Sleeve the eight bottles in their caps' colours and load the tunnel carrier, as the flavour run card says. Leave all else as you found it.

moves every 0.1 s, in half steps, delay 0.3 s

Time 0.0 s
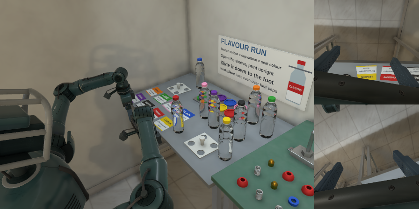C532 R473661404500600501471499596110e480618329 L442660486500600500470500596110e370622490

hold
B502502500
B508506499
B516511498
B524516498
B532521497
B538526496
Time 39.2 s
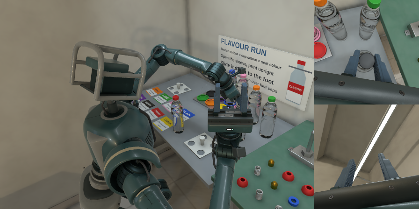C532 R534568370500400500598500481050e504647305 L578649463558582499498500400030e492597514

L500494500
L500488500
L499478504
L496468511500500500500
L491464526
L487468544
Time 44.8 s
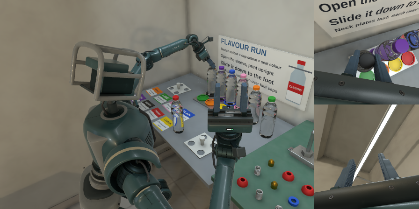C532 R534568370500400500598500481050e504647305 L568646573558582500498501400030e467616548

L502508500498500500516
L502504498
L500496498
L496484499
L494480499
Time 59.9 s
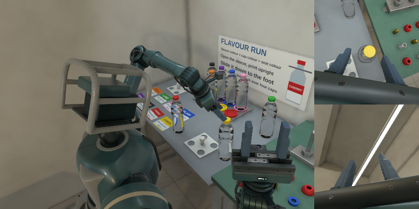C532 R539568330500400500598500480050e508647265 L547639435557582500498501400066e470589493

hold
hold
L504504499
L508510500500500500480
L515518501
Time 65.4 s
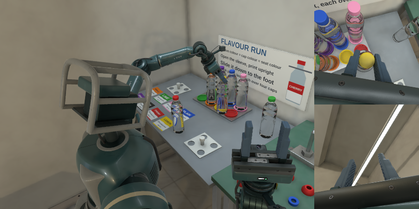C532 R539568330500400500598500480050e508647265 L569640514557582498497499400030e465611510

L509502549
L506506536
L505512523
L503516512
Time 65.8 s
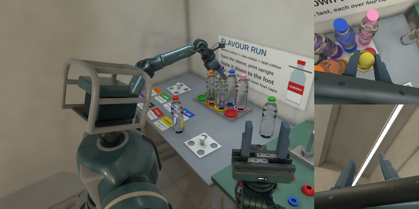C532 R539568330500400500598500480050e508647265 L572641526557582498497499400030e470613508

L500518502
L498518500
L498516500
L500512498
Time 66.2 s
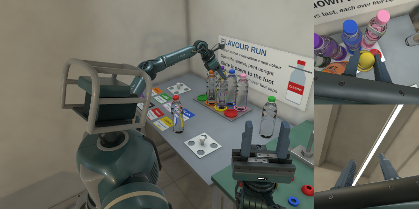C532 R539568330500400500598500480050e508647265 L573645529557582498497500400030e471615509

L502512498
hold
hold
L502508500498500500516
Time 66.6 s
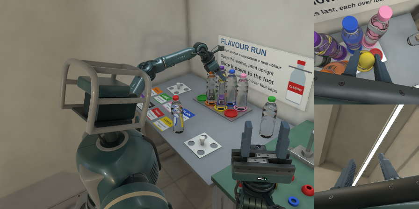C532 R539568329500400500598500480050e508647265 L572646529557582499498500400030e470615509

L502500498
L500490498
L494480499
L488472501
L483462497500502500500
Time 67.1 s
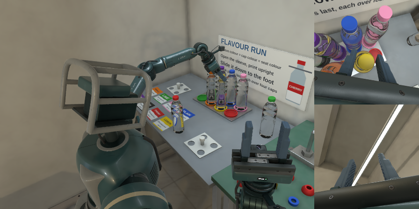C532 R539568330500400500598500480050e508647265 L572646529557582498498500400046e470615509

L468460486500504500500e471482506
L454464477500508500520e452486512
L436474467500512500500
L425484457500516500500
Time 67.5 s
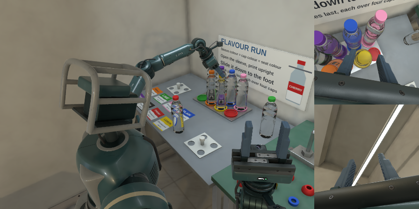C532 R539568330500400500598500480050e508647265 L568638527557582497496500400046e467612509

L418488450500518500500
L413486449500518500500
L411482450498518502500
L411478450498518502500
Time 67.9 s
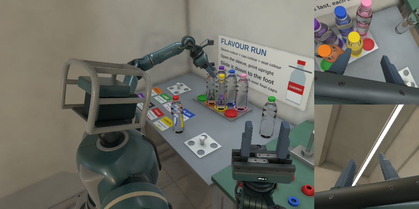C532 R539568330500400500598500480050e508647265 L553634518557582492485500401066e451614514

L410476452498520500500
L410478454498520500500
L409488456500520502500
L409500458500520502500
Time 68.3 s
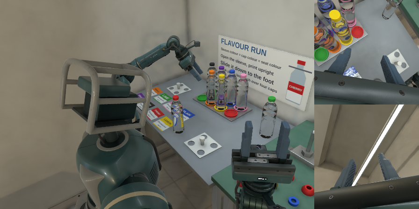C532 R539568330500400500598500480050e508647265 L533629507556581484472500404066e438622517

L414520461498520502500
L420536462498518502500
L431544466498518500500
L445544473498516500500
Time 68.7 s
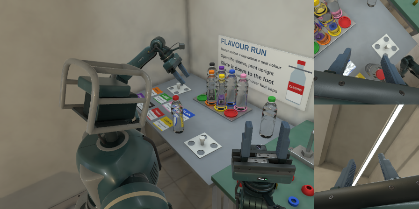C532 R539568330500400500598500480050e508647265 L514629498553582476459500409066e428632518

L463536481498510502500
L477524489500506502500
L489512494
hold
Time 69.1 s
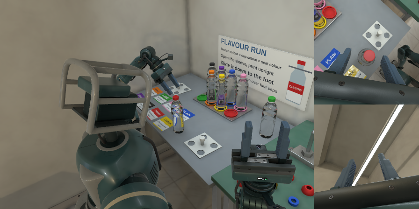C532 R539568330500400500598500480050e508647265 L502637492550581471450500414066e421641517

hold
hold
hold
L500502500
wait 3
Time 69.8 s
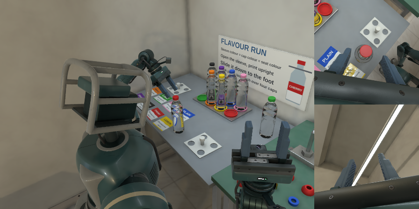C532 R539568330500400500598500480050e508647265 L500640491549582470448500414066e418644516

L504504499
L507510496500502500480
L511520494
L515526493
L517528492
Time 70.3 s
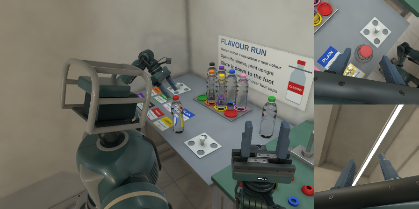C532 R539568330500400500598500480050e508647265 L501641491549582470448500415066e418644516

L517528492
L513522493
L507514496
L504506499
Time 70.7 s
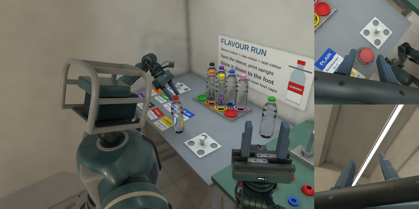C532 R539568330500400500598500480050e508647265 L504645489549582470447500415046e418645516

hold
hold
L500500500500500500460
L500500500500500500460
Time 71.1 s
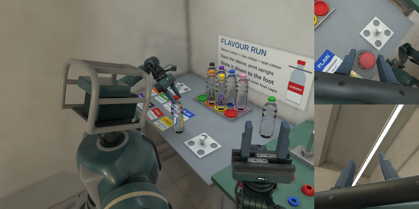C532 R539568330500400500598500480050e508647265 L506649488549582470447500415046e417645515

L500500500500500500460
L500500500500500500464
hold
hold
L500498500
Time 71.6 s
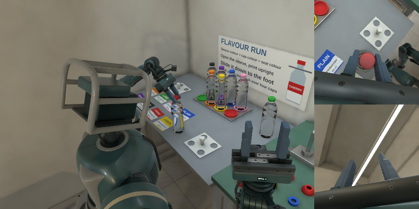C532 R539568330500400500598500480050e508647265 L506649488549582470447500415030e417645515

L500494500
L500488500
L502478500
L506472501500498498500
L519468504500496498500
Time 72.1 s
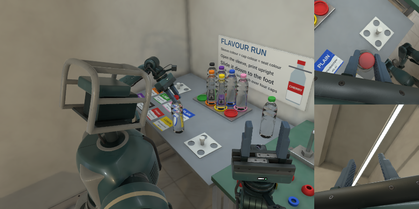C532 R539568330500400500598500480050e508647265 L506648488548582470447500415030e418644516

L532468507500496500500
L549476510500494500500
L566484512500492500500
L577490514500490500500
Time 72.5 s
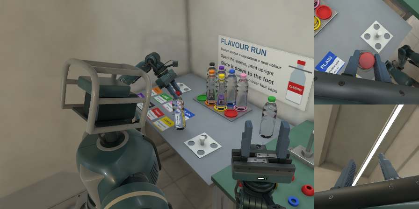C532 R539568330500400500598500480050e508647265 L510642489549582470449499414030e422639517

L583496515502488498500e547448500
L587498516502488498500
L586494518500488500500
L585498516500488500500
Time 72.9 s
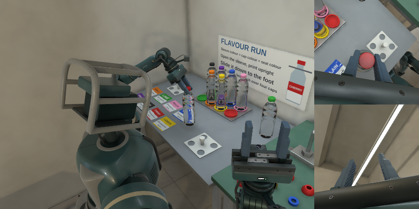C532 R539568330500400500598500480050e508647265 L526640492551582474455499411030e432629518

L587498516500488500500
L583496517500488500500
L583496517500490500500
L573496515502490498500
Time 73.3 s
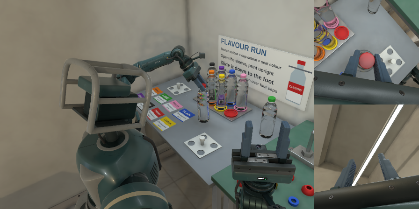C532 R539568330500400500598500480050e508647265 L545640496553582478463499407030e446619516

L557496510502492498500e545478482
L541496508500494500500e534482485
L526496505500496500500
L511496504
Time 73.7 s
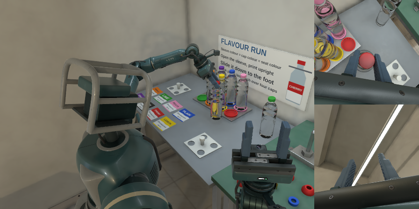C532 R539568330500400500598500480050e508647265 L561640500555582483470500405030e459614513

hold
hold
hold
hold
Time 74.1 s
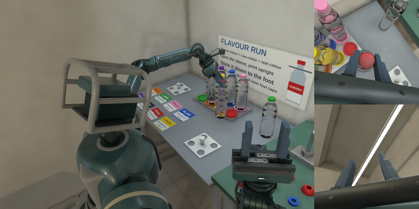C532 R539568330500400500598500480050e508647265 L565640501555582484472500404030e462612511

hold
hold
L498496498
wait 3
L507496505
L516496509
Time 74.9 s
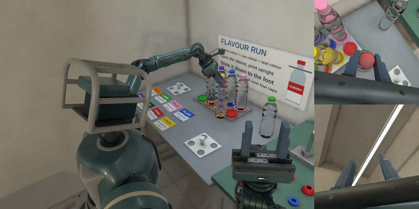C532 R539568330500400500598500480050e508647265 L565640501555582484472500404030e462612511

L528498516
L536498523
L543498528
L547498529
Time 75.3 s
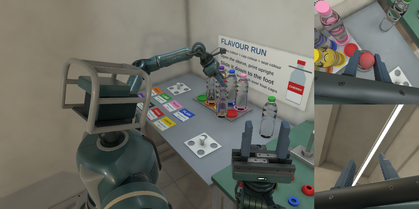C532 R539568330500400500598500480050e508647265 L568640503555582483471500404030e465612510

L545500527
L540500524
L529506518
L519512510
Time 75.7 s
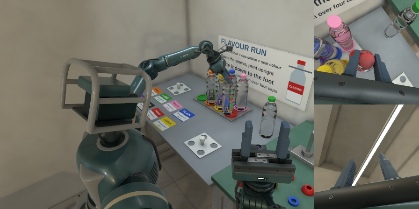C532 R539568330500400500598500480050e508647265 L578641509555582483471500404030e476612505

L508518507
L500518502
L498518500
L498514500
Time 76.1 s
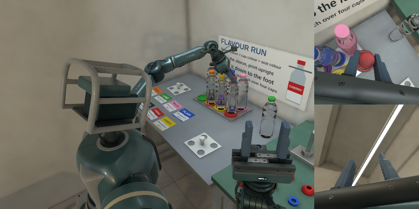C532 R539568330500400500598500480050e508647265 L583644512555582484472500404030e481614503

L500510500
L500510500
hold
hold
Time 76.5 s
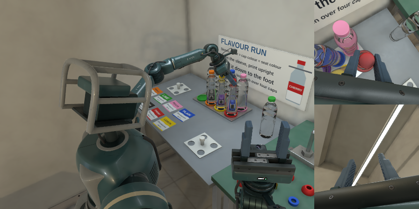C532 R539568330500400500598500480050e508646265 L582646512555582484472500404030e481615503

hold
L502506500500500500516
L500500498
L498490500
L494480501
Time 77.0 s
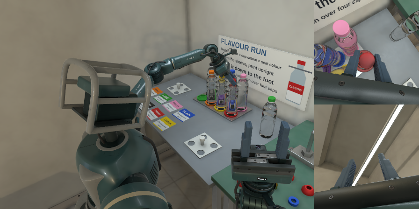C532 R539568330500400500598500480050e508647265 L582646512555582484472500404030e481616504

L494470499
L493460497
L499450484500496500500
L507448468500494500520e510466479
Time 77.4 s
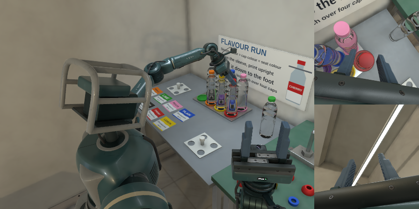C532 R539568330500400500598500480050e508647265 L582644512555582484472500404046e480614503

L521456446500492500500
L532464432500490500500
L538476420500488500500
L541488414500486500500
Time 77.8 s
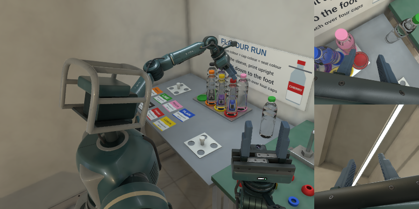C532 R539568330500400500598500480050e508647265 L582633507556582485475500403055e482608499

L543500413500486500500
L543512413500488500500
L543524415500488500500
L540532418500488500500
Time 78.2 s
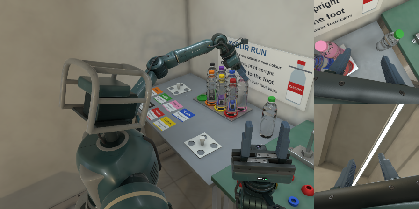C532 R539568330500400500598500480050e508647265 L591629489557582491484500401066e489604491

L534536429500488500500
L529536443500490500500
L520526459500494500500e518500471
L513518475500496498500e510498481
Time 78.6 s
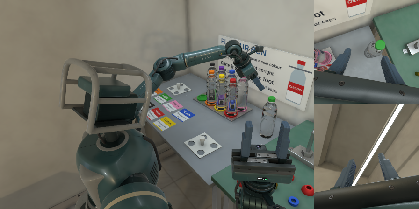C532 R539568330500400500598500480050e508647265 L600634471557582496493500400066e497603481

L506508489
L501502496500500500500
hold
L500500500
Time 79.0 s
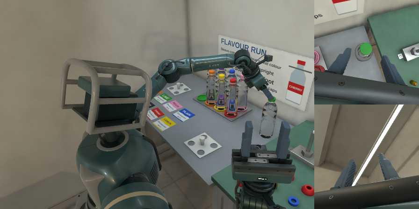C532 R539568330500400500598500480050e508647265 L604640463558582499498500400066e499604477

hold
hold
hold
L500502502
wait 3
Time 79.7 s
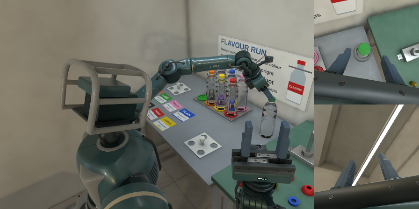C532 R539568330500400500598500480050e508647265 L604640463557582499498500400066e500604477

L504506501
L508512500500500500480
L515520501
L521524502
L523528503
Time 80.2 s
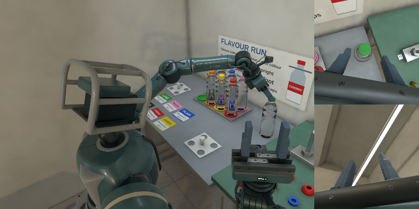C532 R539568330500400500598500480050e508647265 L605641463557582499498500400066e500605476

L521528504
L517522503
L511514502
hold
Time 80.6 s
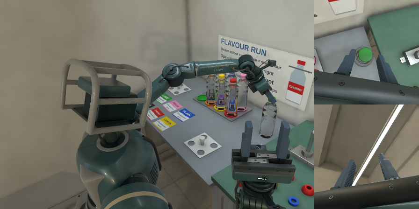C532 R539568330500400500598500480050e508647265 L609646464557582499498500400046e504609473

hold
L500498500500500500460
L500500502500500500460
L500500500500500500460
